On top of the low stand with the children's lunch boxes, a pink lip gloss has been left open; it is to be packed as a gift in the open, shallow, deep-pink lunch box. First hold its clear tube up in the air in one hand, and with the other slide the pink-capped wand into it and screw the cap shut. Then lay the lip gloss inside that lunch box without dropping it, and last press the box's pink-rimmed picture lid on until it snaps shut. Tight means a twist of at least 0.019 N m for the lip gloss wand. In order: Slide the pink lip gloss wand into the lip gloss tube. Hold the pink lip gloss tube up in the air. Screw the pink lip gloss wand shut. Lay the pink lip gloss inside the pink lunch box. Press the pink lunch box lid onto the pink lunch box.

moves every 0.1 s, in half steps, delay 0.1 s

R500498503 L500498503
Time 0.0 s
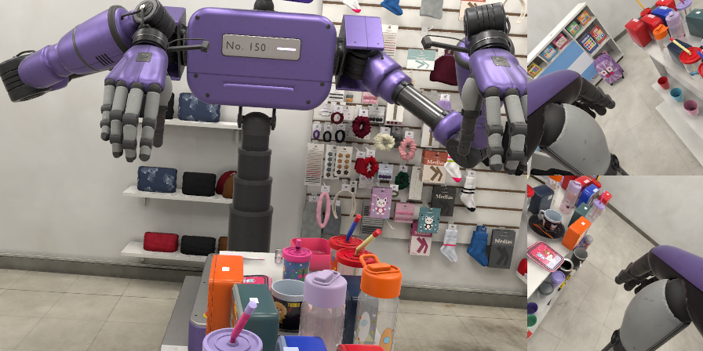C512 R433547557500600500500500400168t526482716i537682718m507683719r478684713l451681680e326515636 L623537536500600500500500600168t526518716i537318718m507317719r478316713l451319680e663543651

Ri499500500m500497500
Ri496500500m500466497r500482502l500496502
Ri493500499m501423474r501428488l503461511
Ri492500499m503407433r503398448l510407492
Ri494501499m503434426r504415408l513395443
Rm503474448r503463421l509435421
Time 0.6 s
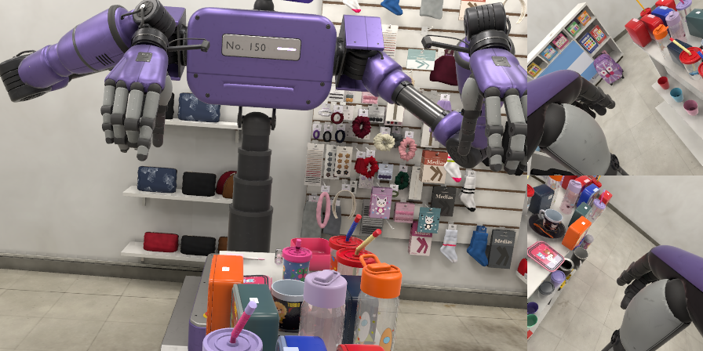C512 R433547557500600500500500400135t526481716i530682718m508602688r478607696l455632690e327515635 L623537536500600500500500600168t526518716i537318718m507317719r478316713l451319680e663543651

Ri499500500r502494459l502483439
Rm501499489l500501478
Rm500500493r501500497l501500496
Rr500500498l501500497
Rl501501497
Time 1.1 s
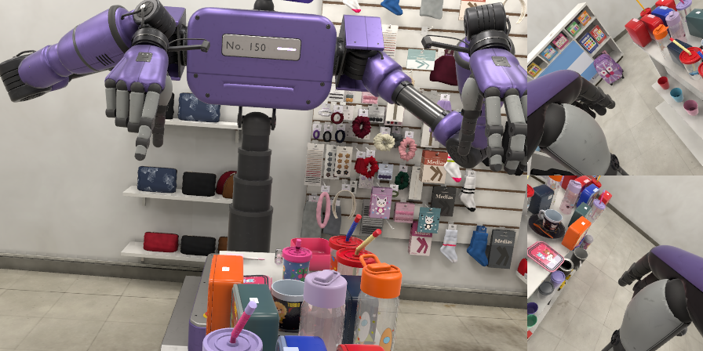C512 R433547557500600500500500400122t526481716i527683717m511576632r483570617l463566610e327515635 L623537536500600500500500600168t526518716i537318718m507317719r478316713l451319680e663543651

Li501500500m501500500r500518502l500504502
Rl500501498 Li503500500m502500500r501572489l503539511
Rl500501498 Li504500500m503500500r503602448l510593492
Lm503500500r504585407l513605443
Lr503538420l509565421
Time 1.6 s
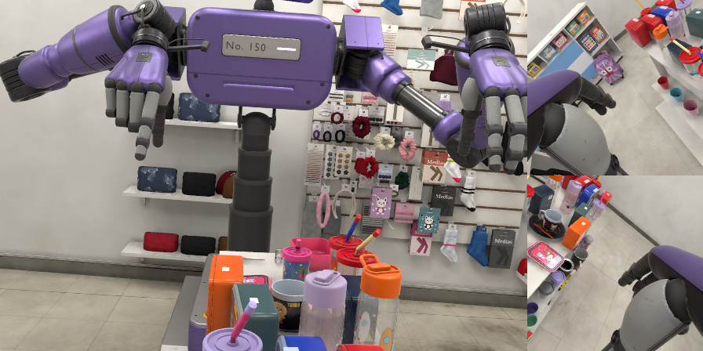C512 R433547557500600500500500400122t526481716i527683717m511577630r483570615l463568605e327515636 L623537536500600501500499600168t526518716i540318718m509317719r478392697l455368690e663543651

Lr501506459l502517439
Ll500499478
Lr501500497l502500496
Ll501500497
Rt500501500i500496501 Lt500499500i501502501m500501500l500498495
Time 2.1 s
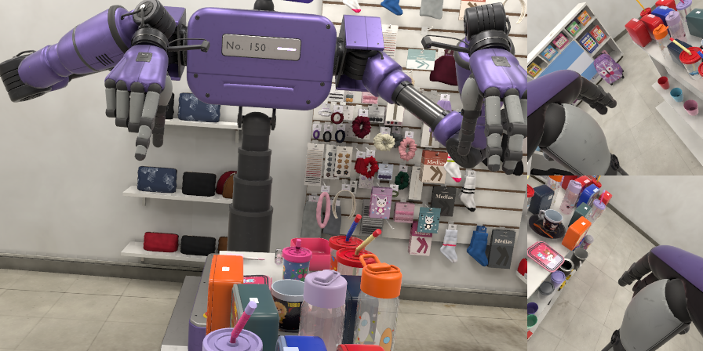C512 R433547557500600500500500400122t526481716i527683717m511577630r483570615l463568605e327515636 L623537536500600500500500600168t526519716i541318718m511317719r483430617l463434609e663543651

R513500499t500509501i500484502 L491498506t500491502i501512501m500509500
R535506493t500513502i500482502 L480498510500502500500t500486502i500515501m500512500
R564512487t500516501i500486501 L466498513500506500500t500486501i500511500m500512500
R588516480t500513500i500488500 L454498516500508500500i500510499m500512500e501488491
R604518479t500510500i499488500 L446498520500508500500i500511500m500512500e507482493
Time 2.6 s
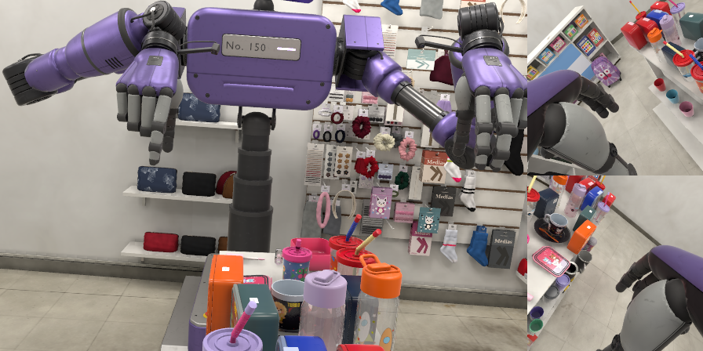C512 R443549554501600501500501400096t526498718i527662720m511576630r483570615l463568605e333517631 L617537538500600500502500600147t526505718i541333720m511330719r483430615l462432605e662544650

R607520478t500511500i500489500 L446496523500508500500i500511500m500512500e492494487
R604524479t500512500i500489500 L444498524500508503500t500497498i500512500m500512500e482504484
R600534478t500511500i500489500 L443498521500510503500t500490500i500511500m500512500e495490489
R586554483t500510500i500489500 L444498519500510503500t500488500i500512500m500512500e501482488
R565576488t500510500i500488500 L445496522502508504500t500488500i500510500m500512500
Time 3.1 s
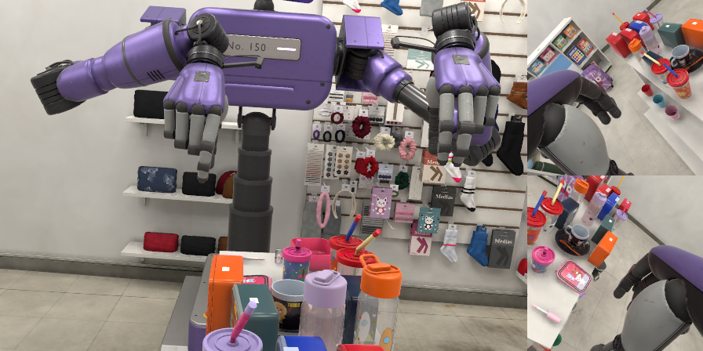C512 R471557547499600502500502400069t527515718i526643720m511576630r483570615l463568605e359520617 L602537543502600499510500600118t526495718i541353719m511350719r483430615l462432605e664541650

R546594491494498495500t500510500i500488497e526556511 L444498524502508504500t500489500i500505500m500505500
R537602492t500510500i500488490e514556518 L443498521500510503500t500489500i500503500m500505500e493488485
R535602496t500510500i501489484e516558519 L445496522500510503500t500489500e501478486
R534604497t500510494i502489482e520558520 L446496523500508503500t500499500i500503500l501500499e487492481
R528590495t500510489i502490489 L450498518502508504500t500492500i500506500m500506499r500499496l501499496
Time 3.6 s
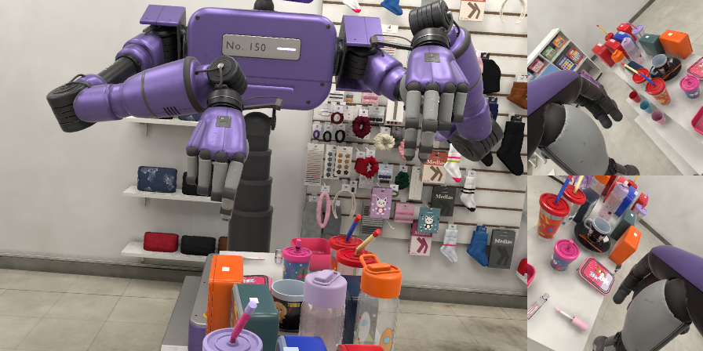C512 R483584545499600502501502400043t527531718i528622706m511576630r483570615l463568605e369531617 L587537549502600500517500599091t526478718i541361720m511361719r483430615l462432605e664537647

R521570498t501509484i501496495 L463498513500506503500t500499500i500501500m500501500r500499500l501500500
R512538501t500504491i500497499 L480496510500504503500t500489499i500503499m500504499r500499498l500500498
R503514502t501505492i500496500 Lt499500500i500497500m500497501r500500503l500500502
Rt501508497i500498499m500500499l500500499 Lt500501500l500500501
Rt500508499i501492498m500500496r500500497l500501496
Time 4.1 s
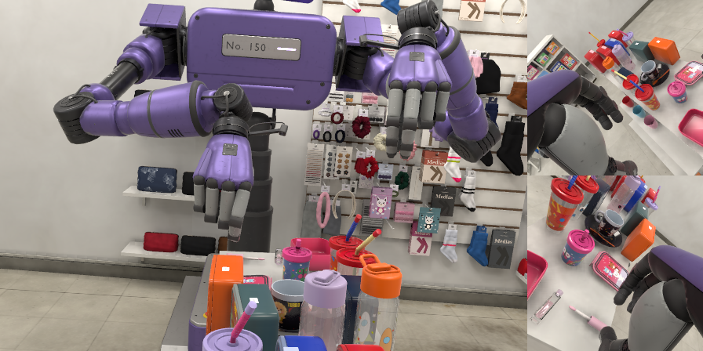C512 R487597543500600500501500400026t528543701i529615698m511576630r483570615l463568605e372539619 L580537551501600500521500598083t526472718i541364719m511363719r483429615l463431603e661537644

Rt500501498i500498500m500500501r499500500l501500500 Lm500499500
Rt501500496m500500502r500500501l501500501
Rt502501496r500500502 L498496503
R500496503 L499494504
Rt500504499 L499494504
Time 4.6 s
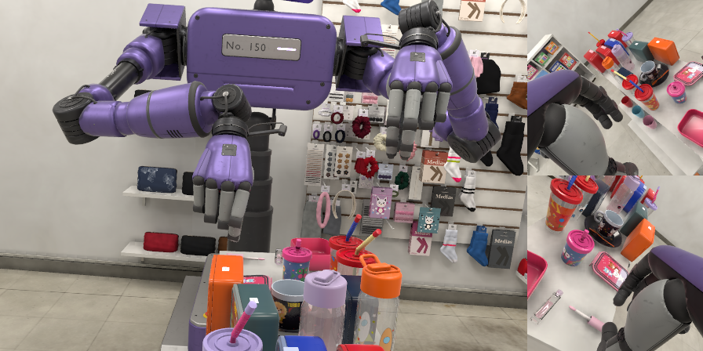C512 R487597543500600500501500400020t529548696i529613698m511576630r483570616l463568604e372539620 L580537551500600500521500598087t526475718i541362720m511361720r483429616l463432604e661538645

hold
hold
R499500502t500501500
R498514503
R495532504
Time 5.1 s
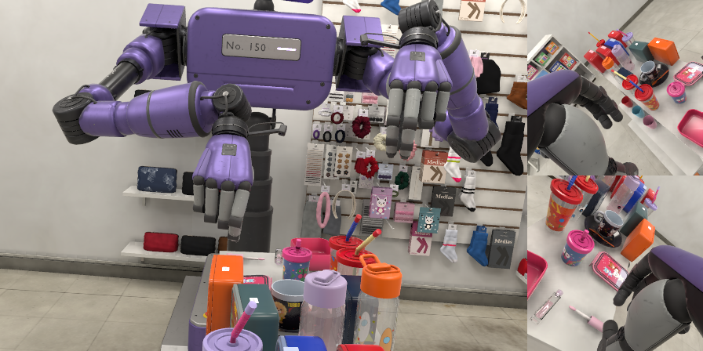C512 R487597544500600500501500400017t529551696i529613698m511576630r483570616l463568604e372539620 L580536552500600500521500598087t526475718i541362720m511361720r483429616l463432604e661537645

R495546504e503518510
R496548502e503518510
R500538503
R499528504
R499520502
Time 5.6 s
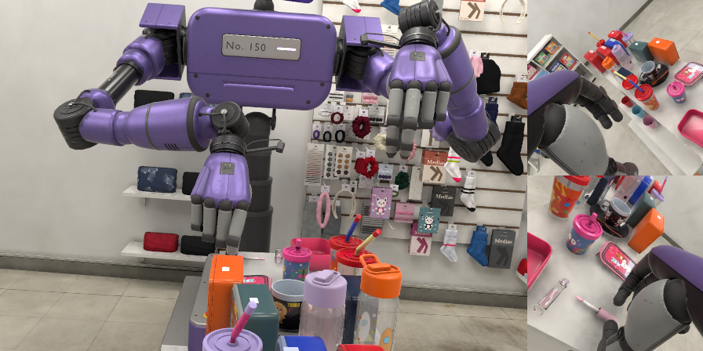C512 R487609544500600501501501400017t529552696i529613698m511576630r483570616l463568604e371543622 L580536552500600500521500598087t526475718i541362720m511361720r483429616l463432604e661537645

R500518503
R500512503
hold
hold
R500504503
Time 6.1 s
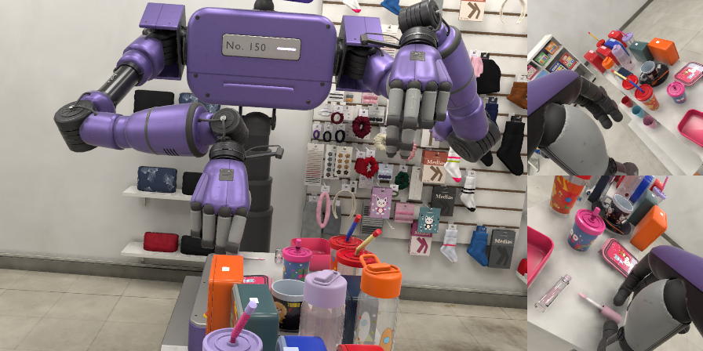C512 R486612544500600500501500400016t529552696i529612698m511576630r483570616l463568604e371545624 L580536552500600500521500598087t526475718i541362720m511361720r483429616l463432604e661537645

R500508503
hold
hold
R499504504t500504500i500497501
R501502506
Rt500504500i500496501
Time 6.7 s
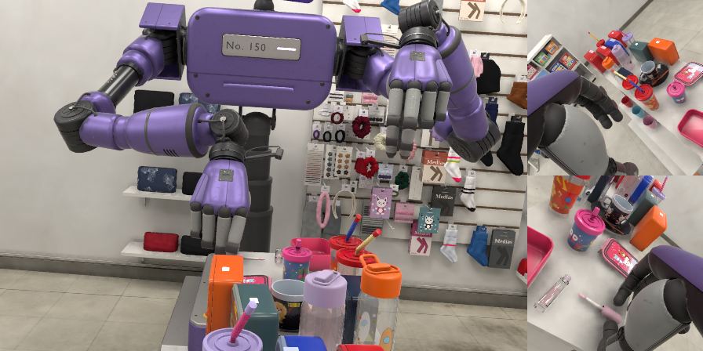C512 R486612543501600499501499400015t529552696i530612697m511576630r483570616l463568604e371546624 L580536552500600500521500598087t526475718i541362720m511361720r483429616l463432604e661537645

R499502504t500503500i500496501
Ri500496500
Rt500502500i501495500
Rt500502500i501495500
Rt500503500i500495500
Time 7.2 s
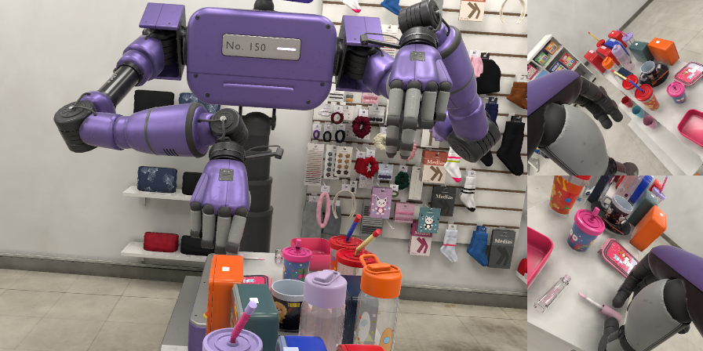C512 R486612543501600499501499400008t529557696i530607698m511576630r483570616l463568604e371546624 L580536552500600500521500598087t526475718i541362720m511361720r483429616l463432604e661537645

Rt500503500i500496501
Rt500503500i501496501m499500500
Rt500503500i501496501
Rt500504500i500499500
Rt500501499i499498499m500500499r500500499l500500499
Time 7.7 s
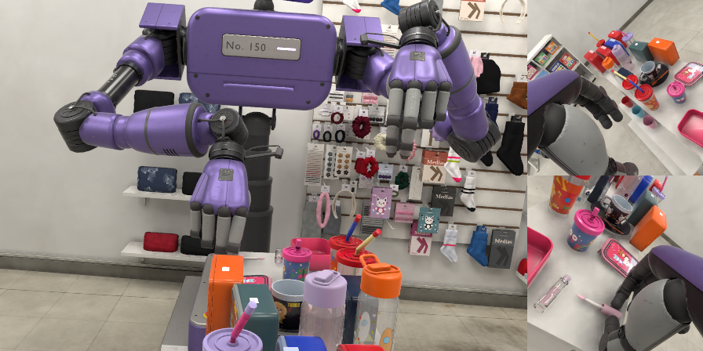C512 R486612543501600499501499400002t529561696i532602698m510576630r483570616l463568604e371546624 L580536552500600500521500598087t526475718i541362720m511361720r483429616l463432604e661537645

Rt501502498i500497498m501500495r500500495l501501496
Rm501499494l501501495
Rt500503499i500496499m500500494r500500495l501501496
Rt500503499m500500494r500500495l501501496
Rm500500494r500501495l501501496
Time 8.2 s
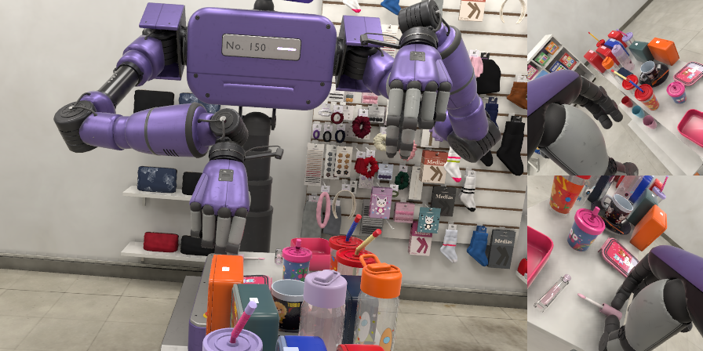C512 R486612544501600500501500400001t530561695i531601697m511575624r483570610l463569600e371546624 L580536552500600500521500598087t526475718i541362720m511361720r483429616l463432604e661537645

Rm500500495r500501495l501501496
Rm500500495r499501495l500501496
hold
Rm500502497r499502497l500501497
hold
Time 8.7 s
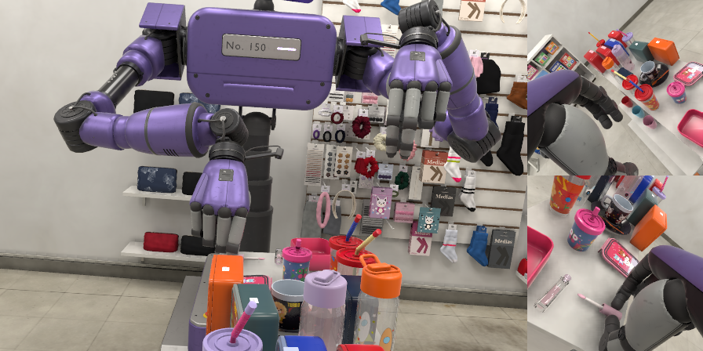C512 R486612544501600500501500400001t529561695i531600697m511576615r483571603l462571593e371546624 L580536552500600500521500598087t526475718i541362720m511361720r483429616l463432604e661537645

R500494503
R500486503m500501499r500502498
R500476503
R500470503e508486489
R500460503e509480484
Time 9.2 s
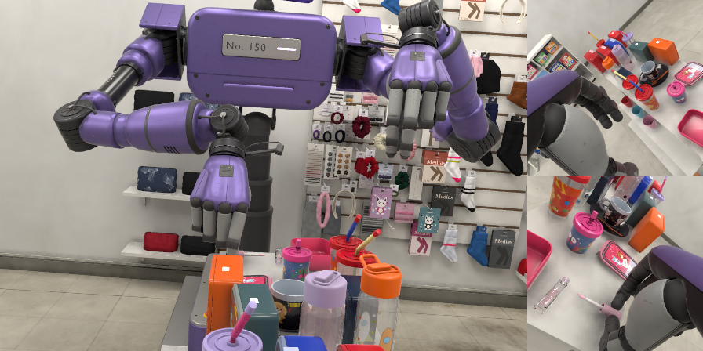C512 R486609544501600500501500400002t529561695i531601698m511578613r483574600l462572591e371545623 L580536552500600500521500598087t526475718i541362720m511361720r483429616l463432604e661537645

R496450502e508478486
R477434498e491474489
R454426496502500501500e470468493 L496498502
R430428494e453466501 L479508502
R415432491e440466508 L457518501
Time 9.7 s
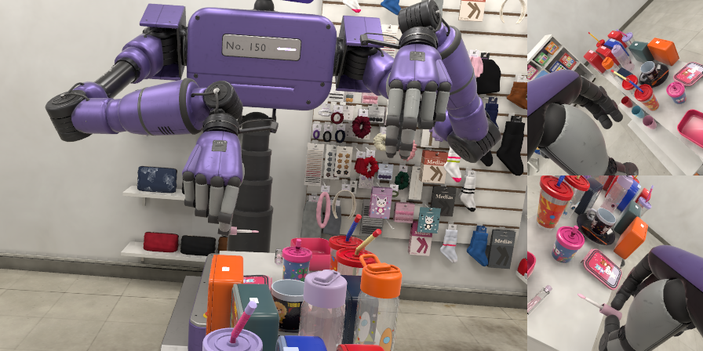C512 R479593543500600499501499400002t529561695i531601698m511578613r483574600l462572591e366538621 L579537551500600500521500598087t526475718i541362720m511361720r483429616l463432604e661537644

R410436492e436466513 L433532501
R410438492e438464514 L416540501
R410436492e442464515 L407544502
R409436493e446466518 L406544501
R410434492e447464519 L406542501
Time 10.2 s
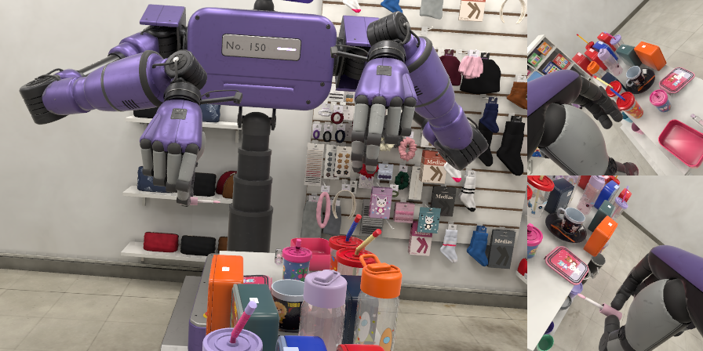C512 R455576541501600499501499400002t529561695i531601698m511578613r483574600l462572591e346528626 L559547551501600501521499598087t526475718i541362720m511361720r483429616l463432604e650543639

R412434496500502500500e450466521 L406542501
R417432512493506503500e449474527 L408546501
R425428530483508503500e448480534 L410550502
R439430547475512504500e452486537 L417558502
R450436560471514506500e458490534 L427566502496502502500
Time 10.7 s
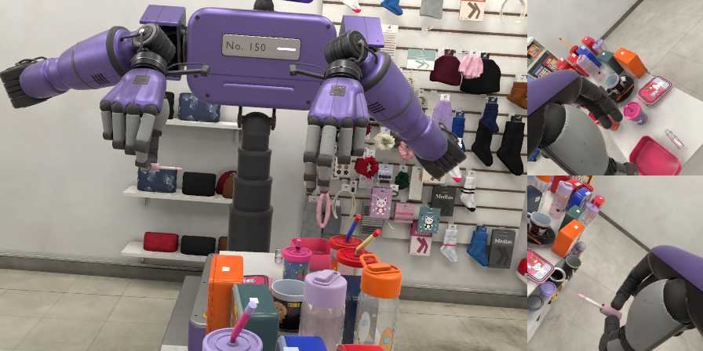C512 R433557543501599488496488401002t529561695i531601698m511578613r483574600l462572591e328519636 L534561551501600501521498598087t526475718i541362720m511361720r483429616l463432604e632550632

R458442566470514508500e469496529 L438580500
R463446562473514507500e476498522 L447588501
R469456549479512505500 L452590502
R477470535488510506500 L454588502
R488486516496506505500 L463572500
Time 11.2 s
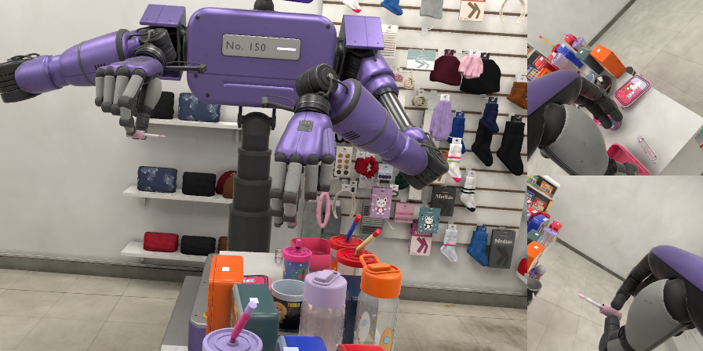C512 R422542557496591460485459410002t529561695i531601698m511578613r483574600l462572591e316518648 L518583550502600501522498598087t526475718i541362720m511361720r483429616l463432604e622559635

R496496505 L473552503
L486524502
R500498503505500504500
R502498501
hold
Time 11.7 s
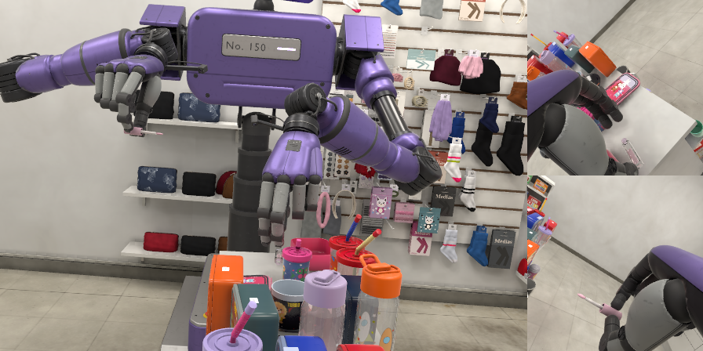C512 R421541558493591460484459410002t529561695i531601698m511578613r483574600l462572591e316517647 L513593550501600500522500598087t526475718i541362720m511361720r483429616l463432604e619565639

hold
hold
R502498504
hold
L502500501
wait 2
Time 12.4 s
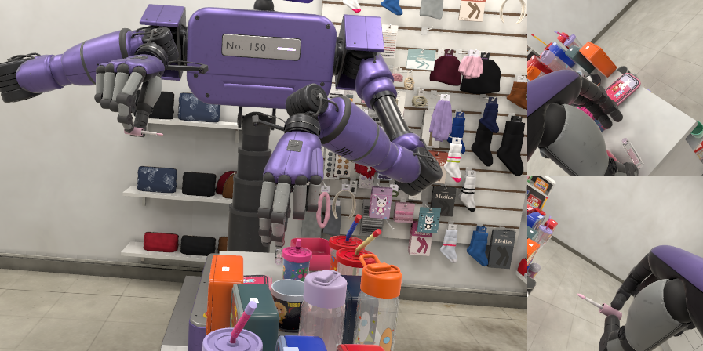C512 R421541558493591460484460410002t529561695i531601698m511578613r483574600l462572591e316517647 L513593550500600500522500598087t526475718i541362720m511361720r483429616l463432604e619565639

hold
L498512503
L498526503
L498538503
L499540502
L500534503
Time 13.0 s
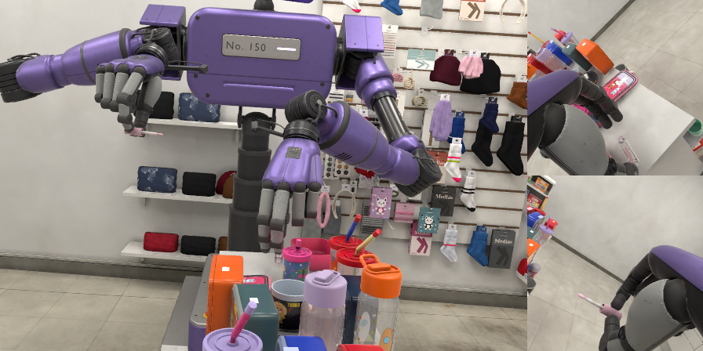C512 R421541558493591460484460410002t529561695i531601698m511578613r483574600l462572591e316517647 L513598550500600500522500598087t526475718i541362720m511361720r483429616l463432604e619567641

L500526503
L500522503e502504504
L500520503
L499510502
hold
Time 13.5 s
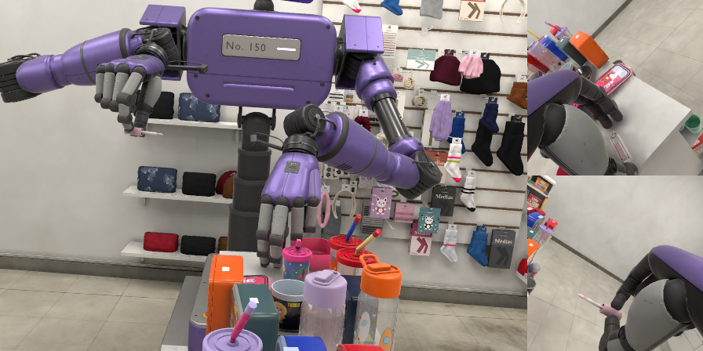C512 R421541558493591460484460410002t529561695i531601698m511578613r483574600l462572591e316517647 L513606550501600500522500598087t526475718i541362720m511361719r483429616l463432604e621569644

L500500503i500499500
hold
Lt500495500i500504500m500504500
Lt500488500i500512500m500512500
Lt500488500m500512500
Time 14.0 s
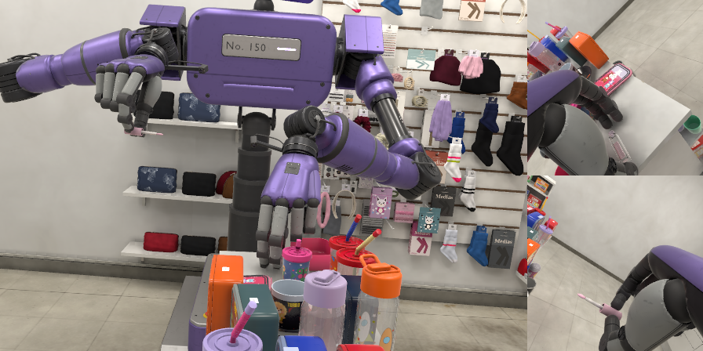C512 R421541558493591460484460410002t529561695i531601698m511578613r483574600l462572591e316517647 L513607550500600499522501598083t526473718i541364719m511363719r483429616l463432604e621570644

Lt500489500i500511500m500511500
Lt500491500
Lt500499499i500499500m500501499r500500499
Lt500495499i500499500m500502499r500500496l501499497
Lt500492498i500501499m500504498r500500495l501499495
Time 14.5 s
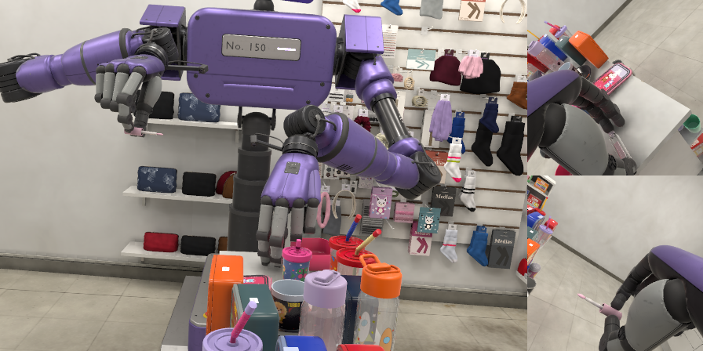C512 R421541558493591460484460410002t529561695i531601698m511578613r483574600l462572591e316517647 L513606550500600500522500598067t527467718i541376719m511373719r483429615l463432604e621570644

Rt499503499i501496498 Lt500492499m500504499r500500495
Lt500490499i500504500m500506499r500500495l501499496
Lt500491499r499500495l501499496
Li500502500r499499495l501499496
Lt500490499i500502500m500508499r500499495l500499496
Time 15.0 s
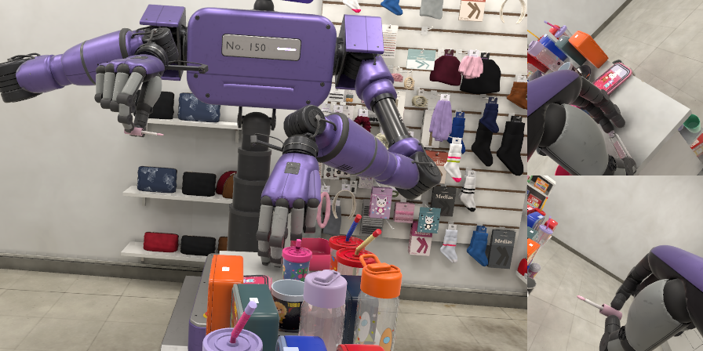C512 R421541558493591460484460410002t528561695i531600698m511578613r483574600l462572591e316517647 L513606550500600500522500598063t527465718i541379719m511373719r483430607l463430597e621570644

L499500502500502500500r500499495l500499496
L494500501500508500500
L487498501499516502500m500507498r499499496l500499496
L478498499499526502500
L475496497500532500500t499491499r499498497l500498497
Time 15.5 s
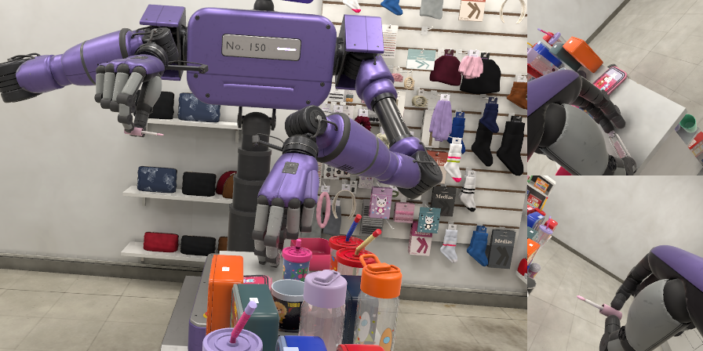C512 R421541558493591460484460410002t528561695i531600698m511578613r483574600l462572591e316517647 L511606550501600500530500595062t527465718i541381719m511373720r483428600l462428591e621569644

L475494497500534503500
L477494498499534504500m500508498r500497499
L484494501499534504500
L487494501499534504500
L488496499499534504500
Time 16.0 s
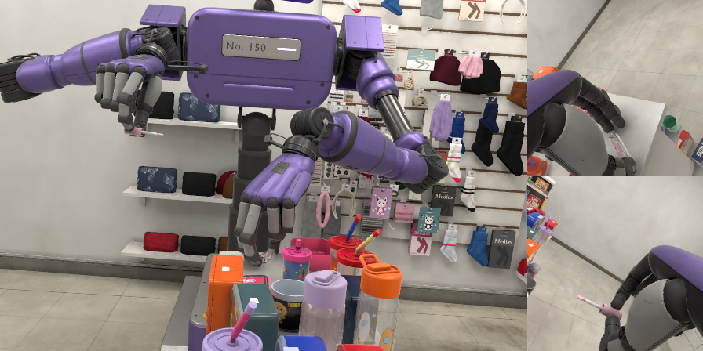C512 R421541558493591460484459410002t528561695i531600698m511578613r483574600l462572591e316517647 L505606549502600501560498580062t527465718i541381719m511373720r483426598l461426589e624563639

L490498500499534504500
L493496500499534504500
L492494501499534504500
L490494500499534504500
L490496497500532503500
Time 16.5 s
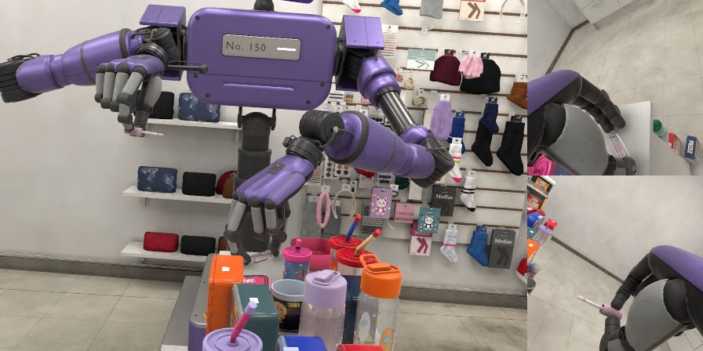C512 R421541558493591460484459410002t528561695i531600698m511578613r483574600l462572591e316517647 L502606549501600500584499554062t527465718i541381719m511373720r483425598l461426589e626558635

L488496499500532503500
L490496500500534503500
L490494500500534503500
L490496500500532503500e469480475
L490496500499532502500
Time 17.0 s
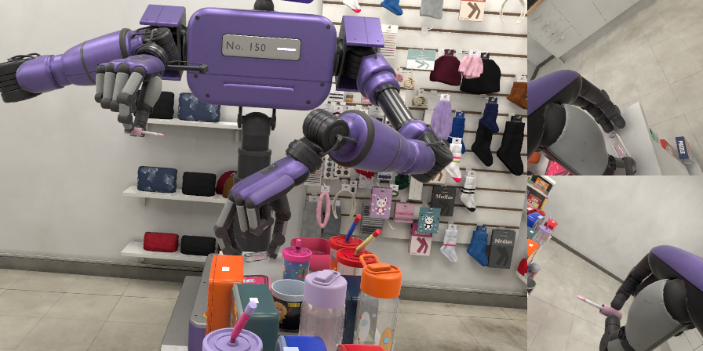C512 R421541558493591460484459410002t528561695i531600698m511578613r483574600l462572591e316517647 L499606549501600500597499522062t527465718i541381719m511373720r483425598l461426589e622552630

L494498501499534502500
L496500502502534501500
L497500500502530501500
L497500500500524500500
L497500500500518500500
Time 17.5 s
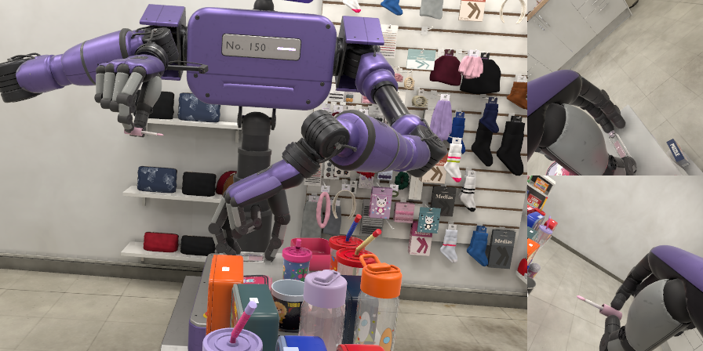C512 R421541558493591460484459410002t528561695i531600698m511578613r483574600l462572591e316517647 L498606549499600500599501490062t527465718i541381719m511373720r483425598l461426589e615547624

hold
hold
Rt501503500
L500500503500500500500
hold
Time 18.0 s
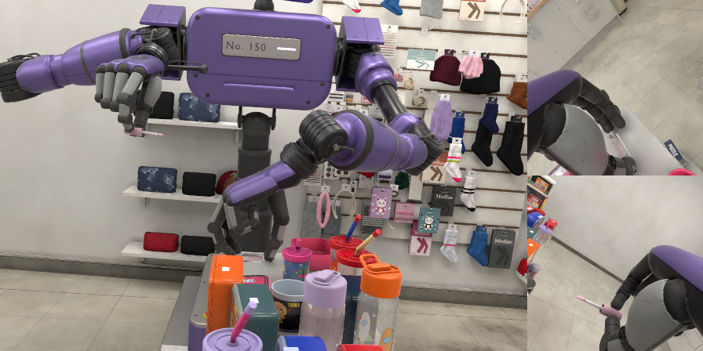C512 R421541558493591460484460410002t529561696i531600698m511578613r483574600l462572591e316517647 L497606549500600500599500484062t527465718i541381719m511373720r483425598l461426589e612546622

hold
Lt499494499m500506499
Lt500498500m500502500
Lt500501500i500499500m500499500l500500501
Lt500502500i500497500m500498500l500500501
Lt500503500i500496500m500497500l501500500
Lt500504500i500495500m500496500l501500499
Lt500511499i500485500m500489499r500501503l501503506
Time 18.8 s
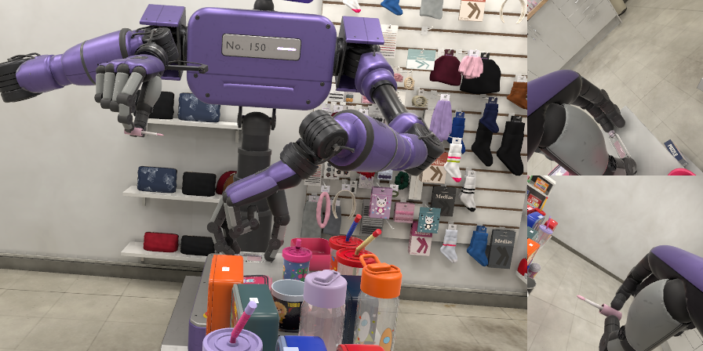C512 R421541558493591460484460410002t529561696i531600697m511578613r483574600l462572591e316517647 L497606549500600500599500484066t527467718i541378719m511371720r483425598l461426589e612546622

Lt499511499m500489499r500504511l501505509
Lt499510500m500490499r500502508l501502506
Lr500501504l502503506
L500498500498500499500m500499500r500500504l502502505
Lt500495500m500503500r500501509l501501507
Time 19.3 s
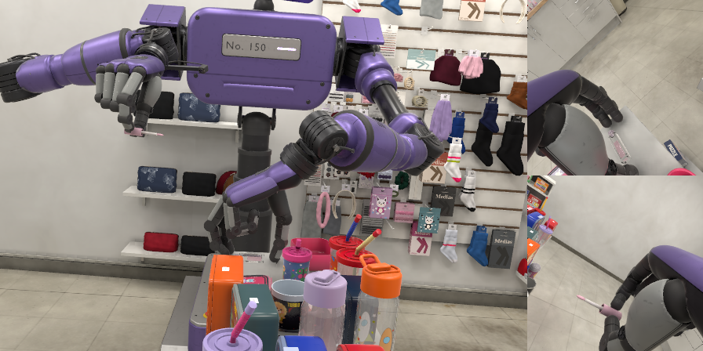C512 R421541558493591460484460410002t529561696i531600697m511578613r483574600l462572591e316517647 L497606549500600500599500484093t526479717i541364719m511357719r483428607l462430597e612546622

L500494503t500494500m500504500
L500476503t500494500m500504500
L500460503500496500500t500498500i500501500m500500501r499500500
R500498503498500499500 L500458500500486500500t500495500i500503500m500502500r500500496l501500497
L500472500500474500500t500499500i500501500m500501500r500501500l501500500
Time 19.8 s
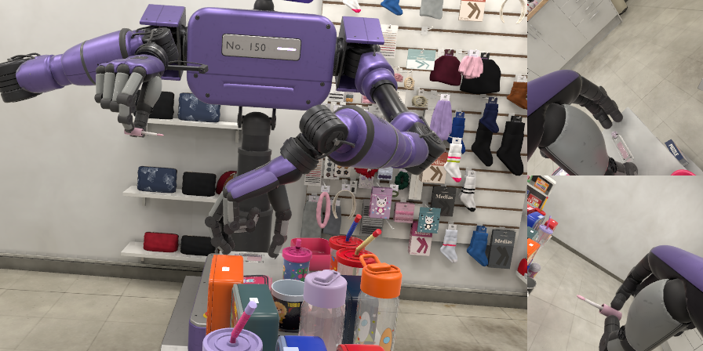C512 R421541558493591460484460410002t529561696i531600697m511578613r483574600l462572591e316517647 L498602548500600500599500485086t526474718i541363719m511361719r483429616l463432604e613545622

Rt501504498i500497499 L501486498500468500500t500496500i500501500m500503500r500500499l500500499
L501492498500468500500t500502500i500498500m500501500r500500502l500500502
L500494500499468502500e513510509
L500496500499470502500t500502500
L500496500499476502500
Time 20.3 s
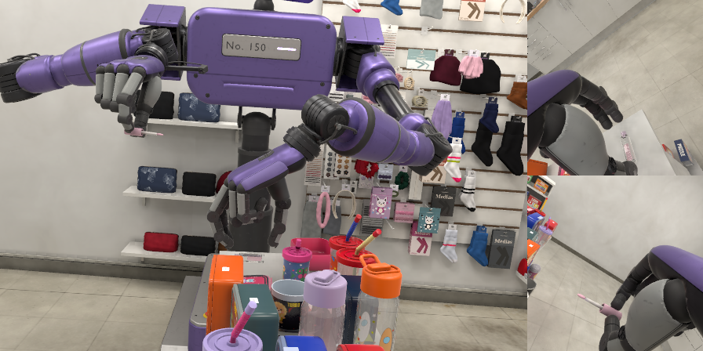C512 R421541558493591460484459410002t529561696i531600698m511578613r483574600l462572591e316518647 L497598548501600500599499515083t526472718i541364719m511363719r483430615l463432604e620546625

L500496500499482502500
hold
hold
L500498503
hold
